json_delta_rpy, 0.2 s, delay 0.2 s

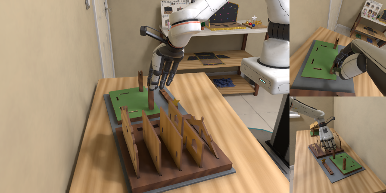R 713 195 146, 30 3 -95, -12 -99 -7, 6, tips 21 52 176, 30 84 179, 6 74 177, -18 75 173, -39 78 155. Base. Camera 833 994 533, -10 -87 -48, -99 13 -4

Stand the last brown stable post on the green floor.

{"arm": {"position": {"x": -1.1, "y": -4.1, "z": -1.5}, "rotation": {"roll": 0.0, "pitch": 0.0, "yaw": -0.3}, "grip": 0.00}}
